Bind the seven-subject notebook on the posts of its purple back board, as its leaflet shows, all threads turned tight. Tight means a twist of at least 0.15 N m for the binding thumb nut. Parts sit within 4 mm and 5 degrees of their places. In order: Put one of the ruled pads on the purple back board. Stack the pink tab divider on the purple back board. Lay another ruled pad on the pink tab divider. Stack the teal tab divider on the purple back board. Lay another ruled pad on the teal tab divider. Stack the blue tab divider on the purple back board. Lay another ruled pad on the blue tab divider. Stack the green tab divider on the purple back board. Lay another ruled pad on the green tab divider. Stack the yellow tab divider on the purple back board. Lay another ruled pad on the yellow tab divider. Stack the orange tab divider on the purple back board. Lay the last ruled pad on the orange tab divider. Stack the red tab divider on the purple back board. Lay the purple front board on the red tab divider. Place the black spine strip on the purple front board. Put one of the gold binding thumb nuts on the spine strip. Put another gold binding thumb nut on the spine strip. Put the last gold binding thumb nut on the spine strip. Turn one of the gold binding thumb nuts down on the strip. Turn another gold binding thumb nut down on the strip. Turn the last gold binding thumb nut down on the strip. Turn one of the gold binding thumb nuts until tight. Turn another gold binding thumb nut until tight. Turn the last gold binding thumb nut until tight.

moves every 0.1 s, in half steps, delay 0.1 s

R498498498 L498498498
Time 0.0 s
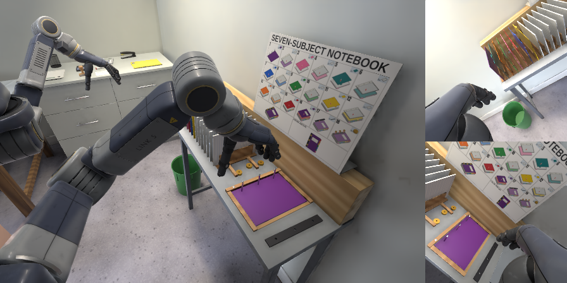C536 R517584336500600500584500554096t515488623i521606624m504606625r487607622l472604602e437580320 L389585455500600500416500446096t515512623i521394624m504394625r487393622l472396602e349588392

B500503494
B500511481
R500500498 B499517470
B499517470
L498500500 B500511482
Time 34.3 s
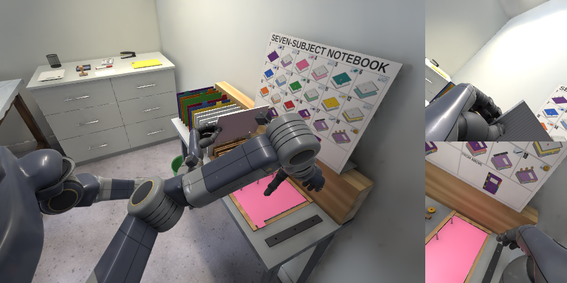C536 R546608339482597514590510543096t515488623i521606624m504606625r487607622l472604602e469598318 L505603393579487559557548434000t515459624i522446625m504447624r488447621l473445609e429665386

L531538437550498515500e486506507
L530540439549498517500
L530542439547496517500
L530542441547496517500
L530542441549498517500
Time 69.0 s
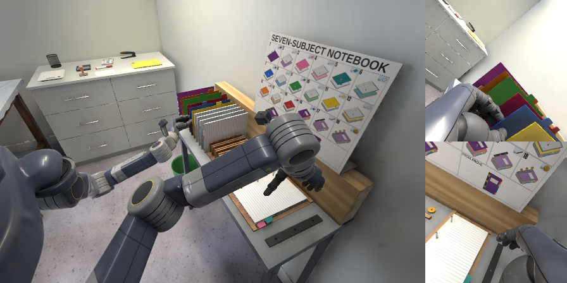C536 R546608340482597514590510543096t515488623i521606624m504606625r487607622l472604602e469598318 L474629459580500560560500420008t515465625i521442625m504441625r487441621l473439609e383667394

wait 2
Lt500494499i500504500m500505500r500505500l500504500
hold
Lt500494500i500505500m500505500r500505500l500505500
Lt500498500i500505500m500505500r500505500l500505500
L498490498t500494498i500503499m500502499r500505500l500506500
L497476495t503478490i499511495m500505497r501504499
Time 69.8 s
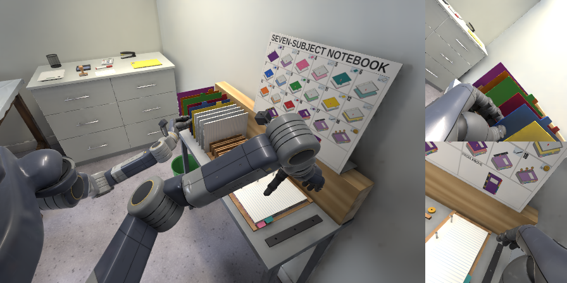C536 R546608340482597514590510543096t515488623i521606624m504606625r487607622l472604602e469598318 L474629459580500560560500420000t515461625i521447626m504447626r487447622l473445609e383667395

L495454495t505463479i499517491m501508494r501506497e504474526
L495428495t506461476i498519490m501510494r501507497e508458539
L493404494502502500500i500521489m501512494r501507497l500501500e513448544
L493388494504504501500t507463478e516438547
L495382495505504503500t505464478e518430547
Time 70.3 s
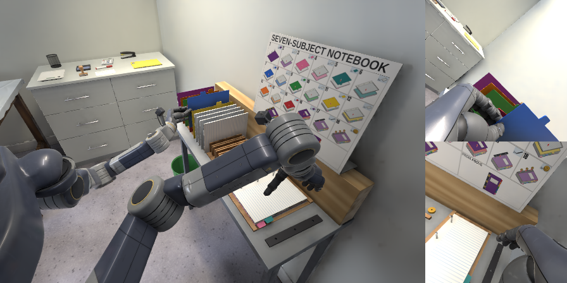C536 R546608340482597514590510543096t515488623i521606624m504606625r487607622l472604602e469598318 L473614459580500560560501420000t516457623i521446625m505447625r487449622l473449609e385659402

L495380493507504504500i498523488m500510495e519424543
L499394485513504505500e513434534
L507420471521502507500e507450522
L517450453528500511500
L527480434538500515500
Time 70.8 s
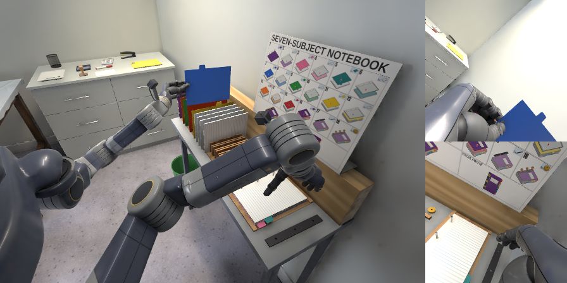C536 R546608340482597514590510543096t515488623i521606624m504606625r487607622l472604602e469598318 L473586455582498557556513418000t516457623i521446625m504449624r488451621l473450609e388641412

L535506420544500516500e507512495
L541522411547498517500e507514495
L541526409549498517500e509512496
L542528407549498517500e511508498
L542528407549498517500e514502501
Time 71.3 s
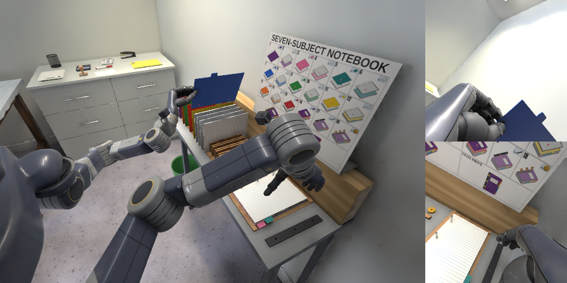C536 R546608340482597514590510543096t515488623i521606624m504606625r487607622l472604602e469598318 L485588431583488555551557436000t516457623i521446625m504449624r488451621l473450609e391642412

L542528407549498517500e518496504
L541532409547498517500e526494502
L544538407542498516500e536494502
L544544407536500514500e546500496
L546550408532500513500e553506492
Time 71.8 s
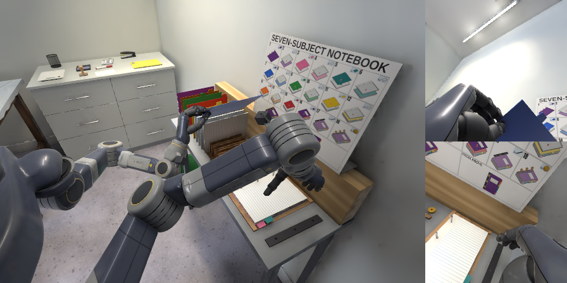C536 R546608340482597514590510543096t515488623i521606624m504606625r487607622l472604602e469598318 L496596408584480550540585465000t516457623i521446625m504449624r488451621l473450609e398641412

L546556406528500511500t503464478e563512486
L546558406524500510500e568516479
L548558406524498510500e570516473
L546558406524498510500e569516468
L546558406524500510500e568518462
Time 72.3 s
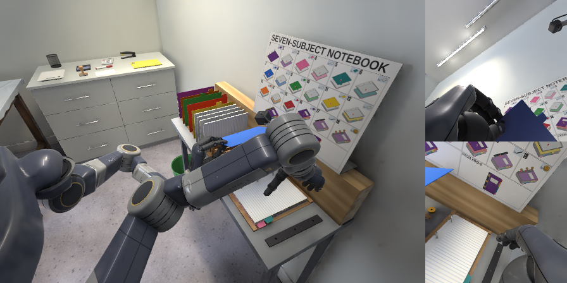C536 R546608340482597514590510543096t515488623i521606624m504606625r487607622l472604602e469598318 L510612383586477546530595490000t516457623i521446625m504449624r488451621l473450609e415644408

L546560406524500510500e565518459
L543556411523500509500e559516458
L538548423519500506500e550512460
L528536441515500506500
L518524459511500505500
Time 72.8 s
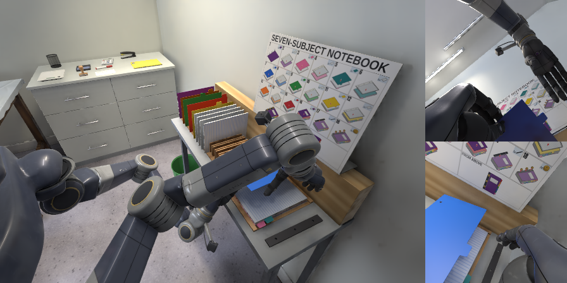C536 R546608340482597514590510543096t515488623i521606624m504606625r487607622l472604602e469598318 L523628359588475541522597511000t516457623i521446625m504449624r488451621l473450609e432649397

L510512476
L504504491
L500500498502500500500
Lt502465479i498524487
L498498500
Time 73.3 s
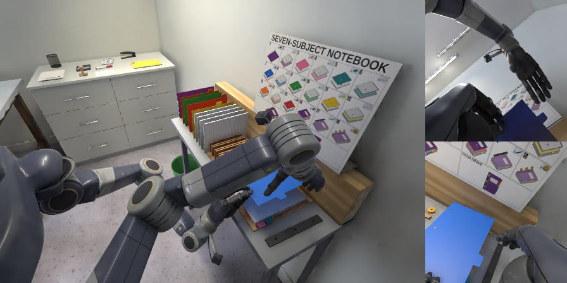C536 R546608340482597514590510543096t515488623i521606624m504606625r487607622l472604602e469598318 L526631353588475540520597516000t516457623i521446625m504449625r488451621l473450609e436650393

hold
L498498500
L498498502
hold
hold
hold
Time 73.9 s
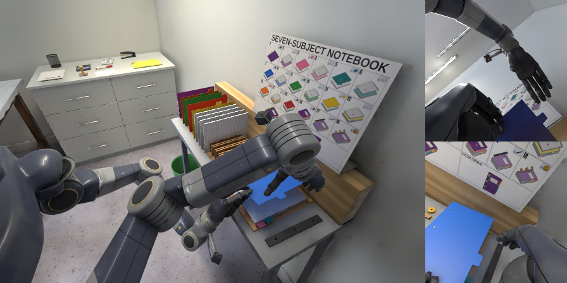C536 R546608340482597514590510543096t515488623i521606624m504606625r487607622l472604602e469598318 L525631353588475540520597516000t516457623i521446625m504449624r488451621l473450609e436650394

L498506498500502502500
L498514498
L497522497502502502500
L497526495501502504500
L498524498
L498518498500500502500
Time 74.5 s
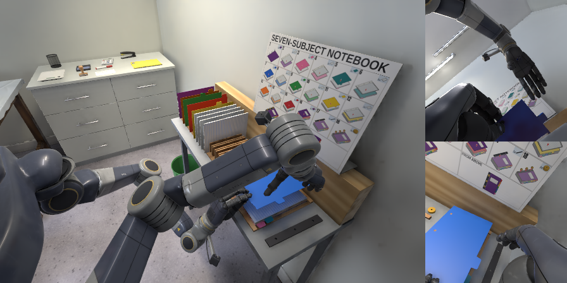C536 R546608340482597514590510543096t515488623i521606624m504606625r487607622l472604602e469598318 L525637353589478539517597516000t516457623i521446625m504449624r488451621l473450609e434652393

L498512498499500504500
L500508498
L498504498
L498500500
hold
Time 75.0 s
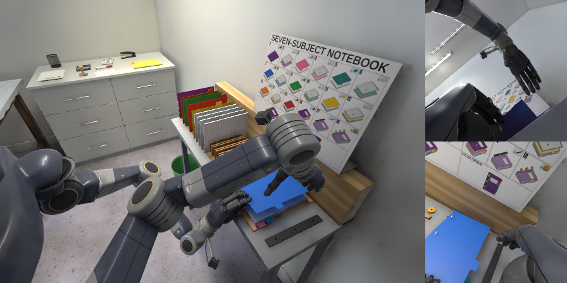C536 R546608340482597514590510543096t515488623i521606624m504606625r487607622l472604602e469598318 L525640353590480539515598515000t516457623i521446625m504449625r488450621l473450609e434653393

hold
L498502498494500501500t499471484i499520490m501507496r501503499
L498506498487500501500t498478490i499516493m501505498r500502499
L498508500480500506500t497482492i500514494m501504498
L498506500476502513500t497486494i500512495m501503498r500501499
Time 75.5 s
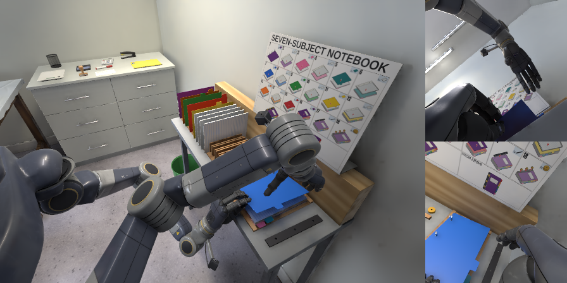C536 R546608340482597514590510543096t515488623i521606624m504606625r487607622l472604602e469598318 L525641353590482540515598511000t515457623i520446625m504448625r488450621l473450609e434654392

L498504500476502515500t496487495i499511496e494508499
L498502500476502517500t496488495i498509496m500502499r501502499
L498502500475504519500t496489496
L498502500476504517500t497490496i500508497r501502499
L498502500480502514500t498490496i500507497
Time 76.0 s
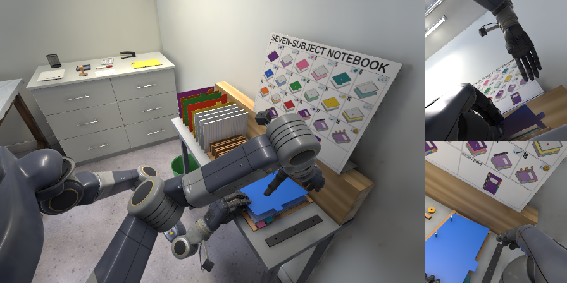C536 R546608339482597514590510543096t515488623i521606624m504606625r487607622l472604602e469598318 L525643353592505539500599487000t514459624i520447625m504447625r487448622l473450609e431657391

L500500500488502509500m500502499r500502499
L500500500495502505500i499505498
Lt498490496r500502499
hold
Lt499489496i500505498
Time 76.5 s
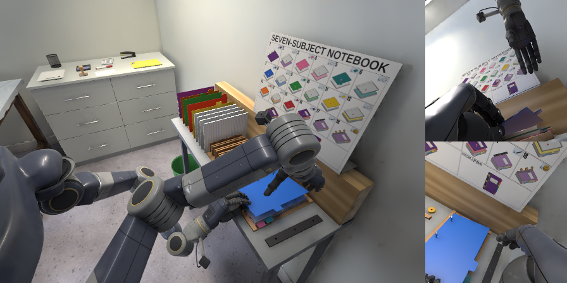C536 R546608339482597514590510543096t515488623i521606624m504606625r487607622l472604602e469598318 L525644353592516536492597476000t514460624i520448625m504447625r487448622l473450609e430659391

Lm500501500
Lt499490497
L491498496t499495498i500502499r500501500
L476498488t499500500i499500500m500501500r500501500
L461492493497498497500t500501500i500499500m500499500r500499500l500498500
L449480507491496494500t500502500i500497500m500497499r500497499l500497500e479506510
L446474531484494488500t501504500i500495500m500494500r500494500l499495500e470506516
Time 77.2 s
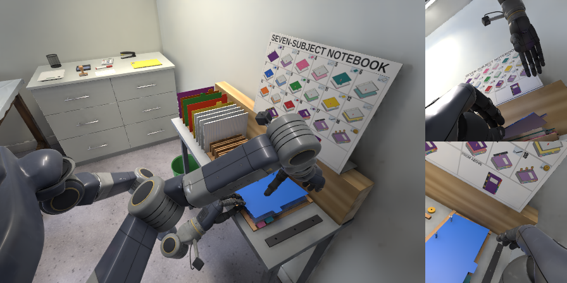C536 R546608339482597514590510543096t515488623i521606624m504606625r487607622l472604602e469598318 L518642353591516537495596473000t514462624i520447625m504446625r487447622l473448609e427660392

L449476552477490483500t501505500i500494500m500493500r500492500l499491500e460512513
L452480567468486476500t501504500i500495501l498491500e457518507
L456484578463484471500l500493500e457520500
L459486583462484469500e460522497
L460488585460484466500i501499500e463522494
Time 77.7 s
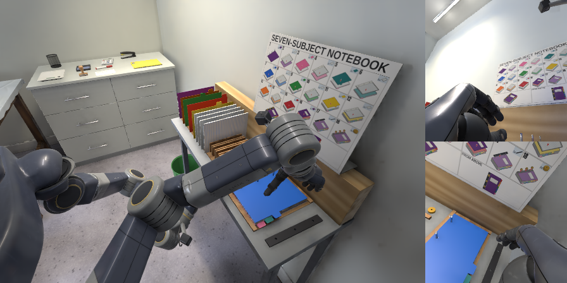C536 R546608340482597514590510543096t515488623i521606624m504606625r487607622l472604602e469598318 L504637372589506545521582447012t515467624i520440626m504439625r487439622l472437609e415665394

L460488585460482468500e467522490
L459486583460482468500e465532476
L459486583460482468500e463540465
L460486585460482468500
L460486585460484468500
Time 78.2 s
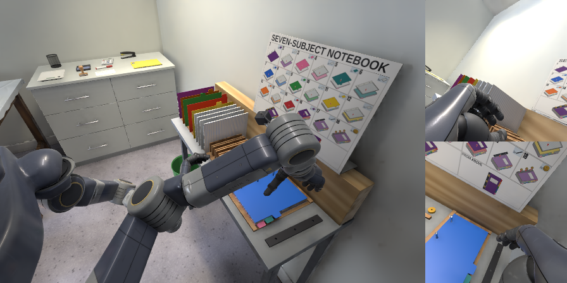C536 R546608340482597514590510543096t515488623i521606624m504606625r487607622l472604602e469598318 L494634394582500557550550429013t515467624i521439625m504439625r487439622l472437609e406672389

L460486583460484468500
L464484578463484471500e505516479
L472486569468486476500e512510482
L485490558476488480500e519498498
L500492543483492486500e522488511
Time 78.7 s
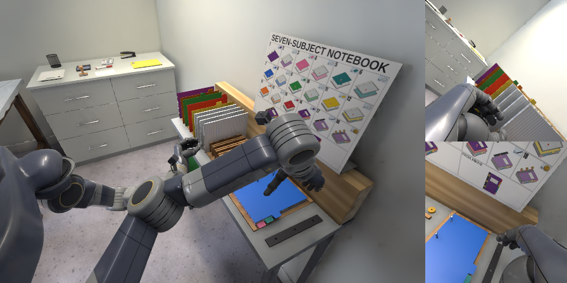C536 R546608340482597514590510543096t515488623i521606624m504606625r487607622l472604602e469598318 L484630417573499568568508427013t515467624i521439625m504439625r487439622l472437609e405676383

L516496530489496493500
L525496518
L528498513
L524498510
L519498506
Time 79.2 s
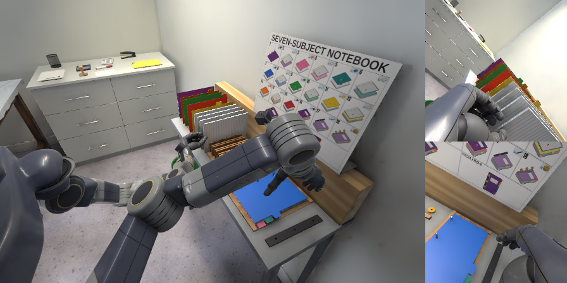C536 R546608340482597514590510543096t515488623i521606624m504606625r487607622l472604602e469598318 L489630424571500571571500429013t515467624i521439625m504439625r487439622l472437609e411673386

L514496503
L508498500
hold
hold
Lt500496500i500504500m500504500r500505500l500504500
Lt500495500i500505500m500505500l500505500
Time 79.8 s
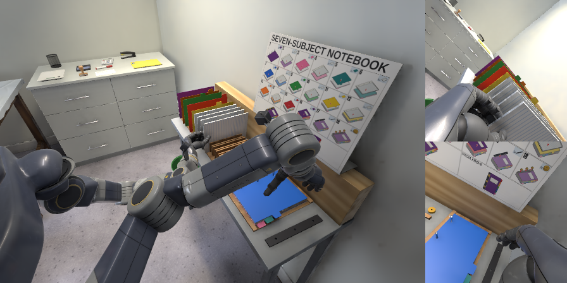C536 R546608340482597514590510543096t515488623i521606624m504606625r487607622l472604602e469598318 L492629425571500570570500429011t515466624i521440625m504440625r487440622l472438609e413672387

Li500505500m500505500r500505500l500505500
Lt500496500i500506500m500505500r500506500l500505500
Lt500496500i500505500m500505500r500501500l500505500
Lt500499500i500503500m500501500r501502499l500506500
Lt502484493i499508496m500503497r501504498
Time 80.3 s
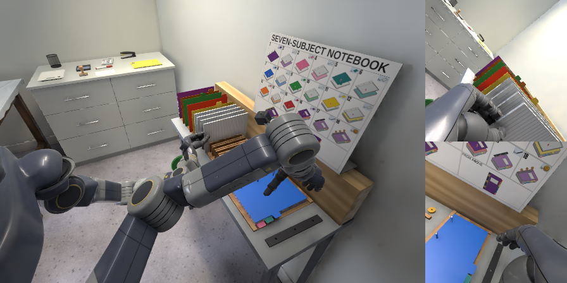C536 R546608340482597514590510543096t515488623i521606624m504606625r487607622l472604602e469598318 L492629425571500570570500429002t515463625i522446626m504446626r487444622l472445609e413672387

Lt504469484i498515492m501507495r501505498l501502500
L500496498t506460476i498521489m501511494r501506497l501503499
L498484500i498521489r501506497
L496466499t506463478
L493440496502502498500i499522488m500511494l502503499e519474523
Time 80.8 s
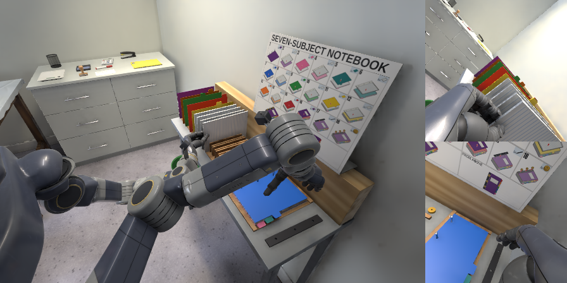C536 R546609340482597513590510543096t515488623i521606624m504606625r487607622l472604602e469598318 L492627426571501570570501429000t515459623i521446625m504446625r488445621l472448609e414670388

L489416493504506499500i498522489e520464531
L492408488510510502500e520462531
L499410477517514506500e514462530
L508428465526512510500i499524488r500503499l500499500
L515452452536510514500
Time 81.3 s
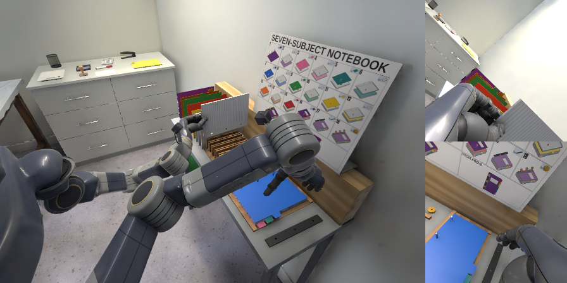C536 R546608340482597514590510543096t515488623i521606624m504606625r487607622l472604602e469598318 L492604421578497563563515423000t516459623i520446625m503447624r488447621l473451608e418661396

L527482436543506518500
L535504426547500517500e499496504
L541520421549498517500e501496504
L539528419549500517500e504496501
L540536417549500517500e506498499
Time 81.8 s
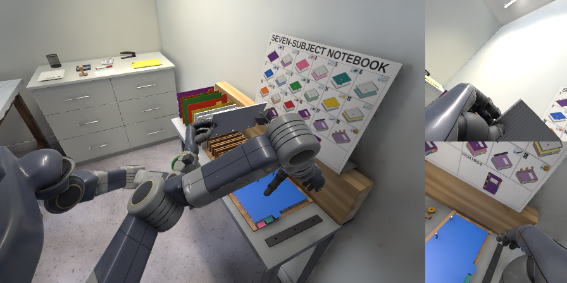C536 R546609340482597514590510543096t515488623i521606624m504606625r487607622l472604602e469598318 L501604404580486559556553436000t516459623i521446626m503447624r487447621l472450608e418659397

L540542417549498517500t504464479e515494499
L540544417549498517500e519490498
L540542417549498517500e523488497
L540542417547498517500e526488496
L540542417547500519500e530486495
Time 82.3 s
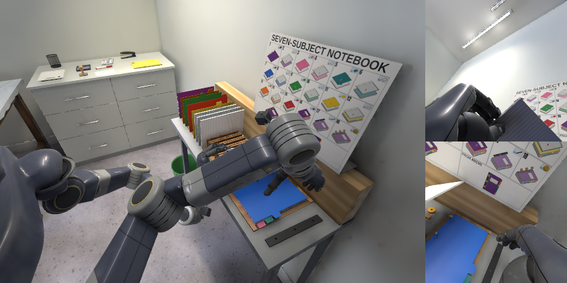C536 R546608340482597514590510543096t515488623i521606624m504606625r487607622l472604602e469598318 L513616380582475551544585471000t516458623i521445626m503447624r487447621l472450608e422657397

L539542419549500519500
L537542418547498517500t504465479i498525486
L533538426540498513500
L529534437532500511500
L521526453523500509500
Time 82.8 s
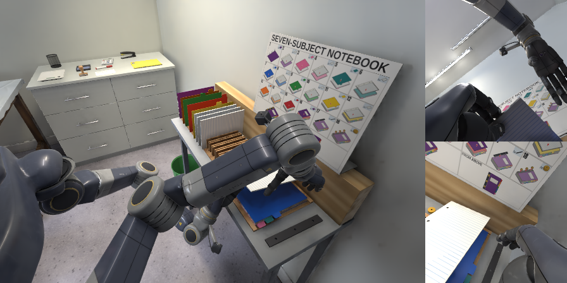C536 R546608340482597514590510543096t515488623i521606624m504606625r487607622l472604602e469598318 L524628359586470541528595510000t516458623i522445626m503446624r487447621l472450608e431654394

L513516470515500506500
L506508485t503466480i497525487l499500501
hold
hold
hold
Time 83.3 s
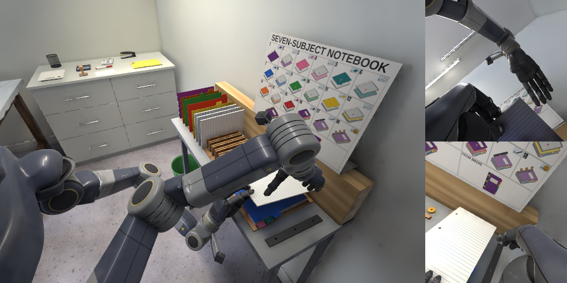C536 R546608340482597514590510543096t515488623i521606624m504606625r487607622l472604602e469598318 L526631353587470538525595518000t516458623i522445626m503446625r487447621l472450609e434654392

L498500500499498496500
L498504498498494491500
L499508496496492489500
L499510496495490487500
L499508496495492487500
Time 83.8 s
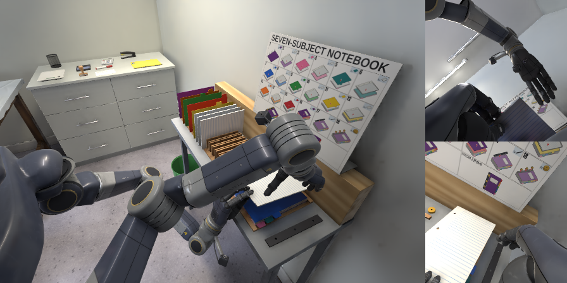C536 R546608340482597514590510543096t515488623i521606624m504606625r487607622l472604602e469598318 L526633353583465543530594517000t516458623i522445626m503446625r487447621l472450609e436656389

L499506496496494489500t502466480i497526486m502511494
hold
hold
L498498500
hold
hold
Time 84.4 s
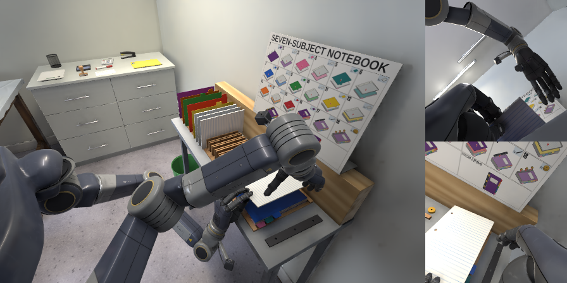C536 R546608340482597514590510543096t515488623i521606624m504606625r487607622l472604602e469598318 L526634353579461547535592516000t516458623i522445626m505446625r487447621l472450609e439658384

L498504498
L498510498t501466481l501500500
L498514498498498500500
L498514500496498501500
L498510500494500501500
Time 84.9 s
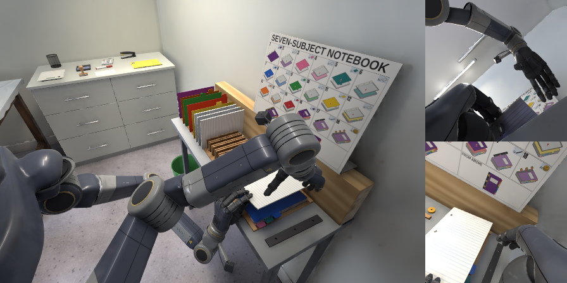C536 R546608339482597514590510543096t515488623i521606624m504606625r487607622l472604602e469598318 L526637353579463548534593515000t516458623i522445626m505446625r487447621l473450609e439659383

L498506500494500501500
hold
hold
hold
L498502500497500505500t499473486i498521490m500508496r501503499
L498504500495502513500t497480490i498517492m500506497r500502500
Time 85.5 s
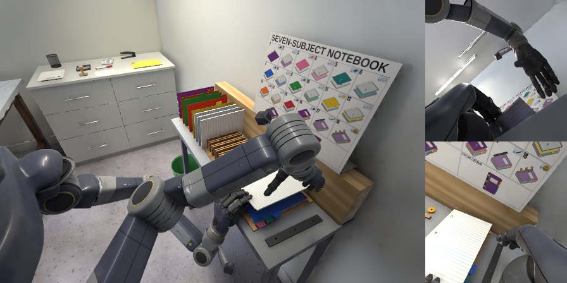C536 R546608339482597514590510543096t515488623i521606624m504606625r487607622l472604602e469598318 L526638353579465549534593512000t516458623i522445625m505446625r487447621l473450609e439660382

L498508498494502519500t497484493i499515493r500501500
L496510499488504524500t497487495i500514494m500505497e482502514
L496508499483504523500t496489496i499512495m500504498r500502499
L498504500479504520500t497489496i499510496
L498502500478504517500t498489496i499509497m501503499
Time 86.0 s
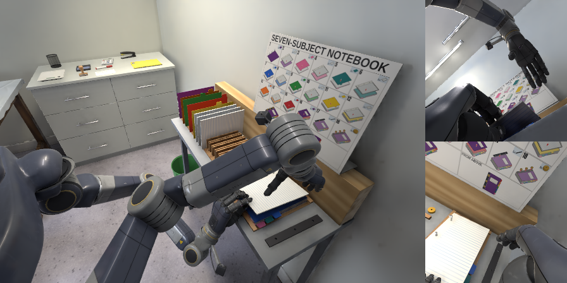C536 R546608339482597514590510543096t515488623i521606624m504606625r487607622l472604602e469598318 L526641353586485549517599501000t514461624i521447625m504446625r487446622l472449609e435661385

L498500502476504517500t498489496i499507497m501502499r501502500
L500502502474504517500t498490497i499506498l500501499
L500502502474504517500
L498500500480504514500t499489496m500501500r500502499
L498500500486502509500t499490496i499505498
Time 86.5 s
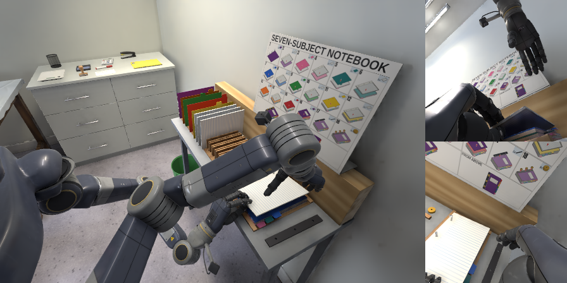C536 R546608339482597514590510543096t515488623i521606624m504606625r487607622l472604602e469598318 L526643353588511546500597477000t514462624i521448625m505446625r487446623l472449609e431665384

hold
Lt499490497
hold
Li500504498
L496502499500502500500t500492498i500503499l500500501
L483500494t500498499i500501500m500501500r500501500l499500500
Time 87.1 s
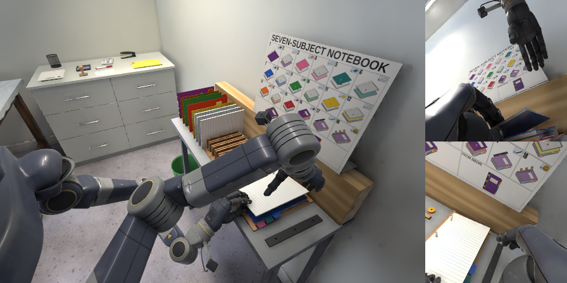C536 R546608339482597514590510543096t515488623i521606624m504606625r487607622l472604602e469598318 L526643353588518545495596471000t514462624i521448625m505446625r487446622l472449609e431666383

L468496489498500500500t500501500i500499500m500499500r500499500l500499500
L452488501497498497500t500503500i500499500m500498500r500498500l500498499e479506510
L442480522493498494500t500503500i500497500m500496500r500497499l500496500e466506521
L440480548488496489500i500496500m500496500r500494500l499494500e448508529
L441482571483494484500t500501500i500496500l500493500e435506532
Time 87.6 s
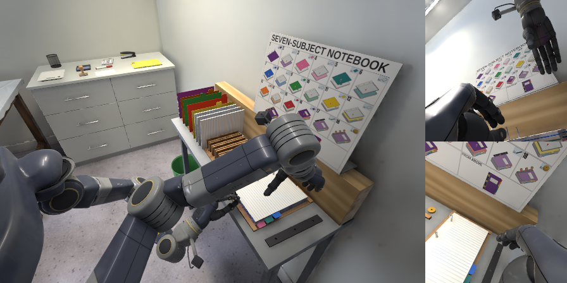C536 R546608339482597514590510543096t515488623i521606624m504606625r487607622l472604602e469598318 L513640358588517545500594465007t514466625i521445625m505442625r487442622l472445609e422668388

L444486592478492481500t501500500r501498500l499493500e425502532
L446488603476492480500i500498501m499499500l501495500e421500531
L447490607474492480500e422496527
L449490607474490478500e423494521
L449490607474490478500e427492514
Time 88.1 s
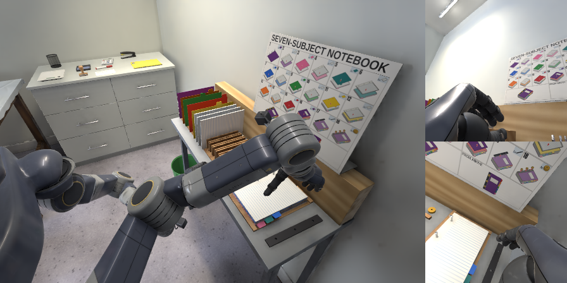C536 R546608340482597514590510543096t515488623i521606624m504606625r487607622l472604602e469598318 L498637386587510548521581446010t515466625i521441626m504440625r488440622l473438609e399667395

L449490607474490480500e428492510
L449490607474490480500e431492505
L449490605474490478500e436492500
L449490607474490478500e442492495
L449488607474492478500e446492492
